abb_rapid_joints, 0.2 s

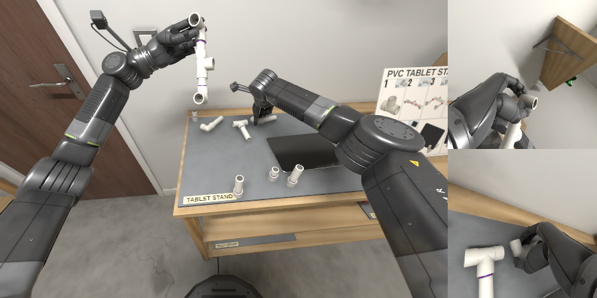R joints 101 16 -87 55 56 -76 64, 734 -148 31, 0 0 -100, 93 -38 0, 36, tips 15 22 124, 23 72 125, 7 74 125, -10 41 63, -21 39 57. L joints 83 27 -39 70 140 -42 26, 628 64 361, -32 -91 26, -94 27 -21, 26, tips 15 -26 124, 24 -68 125, 6 -67 125, -10 -43 56, -22 -42 50. Torso joints 177. Base. Head 0 35. Camera 169 1 411, 71 0 -71, 0 -100 0
T_ROB_R: MoveAbsJ [101.4,16.1,-86.9,54.7,56.1,-76.0,63.8], vmax, fine, tool0;
T_ROB_R: g_MoveTo 35.7;
T_ROB_R: Set_thumb [15.2,22.3,123.9];
T_ROB_R: Set_index [22.8,72.4,125.1];
T_ROB_R: Set_middle [6.6,73.7,124.5];
T_ROB_R: Set_ring [-9.9,40.5,63.3];
T_ROB_R: Set_little [-21.0,39.0,57.2];
T_ROB_L: MoveAbsJ [82.8,27.5,-38.7,70.2,140.0,-42.3,26.1], vmax, fine, tool0;
T_ROB_L: g_MoveTo 25.9;
T_ROB_L: Set_thumb [14.7,-26.4,123.8];
T_ROB_L: Set_index [23.5,-67.7,125.1];
T_ROB_L: Set_middle [6.2,-67.0,124.9];
T_ROB_L: Set_ring [-10.0,-43.5,55.6];
T_ROB_L: Set_little [-21.7,-41.8,50.4];
Set_torso [177.4];
Set_base [0.0,0.0,0.0];
Set_head [0.0,34.9];

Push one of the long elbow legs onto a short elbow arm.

T_ROB_R: g_MoveTo 20.0;
T_ROB_R: Set_thumb [18.1,53.6,113.0];
T_ROB_R: Set_index [21.8,54.6,120.3];
T_ROB_R: Set_middle [5.5,56.0,118.7];
T_ROB_R: Set_ring [-9.9,40.6,61.0];
T_ROB_R: Set_little [-20.5,40.0,55.0];
T_ROB_L: MoveAbsJ [82.9,27.5,-38.8,70.2,140.0,-42.3,26.2], vmax, fine, tool0;
T_ROB_L: g_MoveTo 10.7;
T_ROB_L: Set_thumb [18.5,-48.2,116.9];
T_ROB_L: Set_index [22.0,-56.2,121.9];
T_ROB_L: Set_middle [6.4,-59.0,122.0];
T_ROB_L: Set_ring [-10.1,-43.7,55.4];
T_ROB_L: Set_little [-21.0,-40.9,51.1];
Set_head [-0.1,35.0];
